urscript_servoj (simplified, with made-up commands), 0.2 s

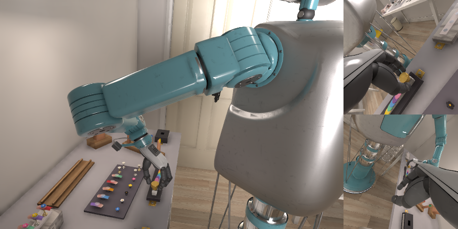R joints 64 41 -53 91 104 -97 -73, 423 -186 264, 0 0 -100, -51 86 0, 10, tips 15 29 124, 15 65 125, 6 43 74. L joints 55 56 -87 101 98 -77 -113, 272 262 58, 0 0 -100, 88 48 0, 30, tips 15 -24 124, 24 -69 125, 6 -69 125. Torso joints 400. Base. Camera -216 610 532, 73 -59 -35, -61 -79 7
right: servoj([1.1180, 0.7085, -0.9240, 1.5805, 1.8148, -1.7001, -1.2809])
right: rq_move(228)
right: set_thumb([0.015, 0.029, 0.124])
right: set_index([0.015, 0.065, 0.125])
right: set_middle([0.006, 0.043, 0.074])
left: servoj([0.9539, 0.9784, -1.5242, 1.7636, 1.7184, -1.3430, -1.9701])
left: rq_move(176)
left: set_thumb([0.015, -0.024, 0.124])
left: set_index([0.024, -0.069, 0.125])
left: set_middle([0.006, -0.069, 0.125])
set_torso([0.400])
set_base([0.000, 0.000, 0.0000])

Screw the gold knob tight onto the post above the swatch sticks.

right: servoj([1.1195, 0.7089, -0.9234, 1.5822, 1.8156, -1.7013, -1.2789])
left: servoj([0.8677, 1.1115, -1.4671, 1.8189, 1.8001, -1.0896, -1.7231])
left: rq_move(174)
left: set_thumb([0.016, -0.024, 0.124])
left: set_middle([0.007, -0.069, 0.126])
set_base([0.000, 0.000, 0.0003])
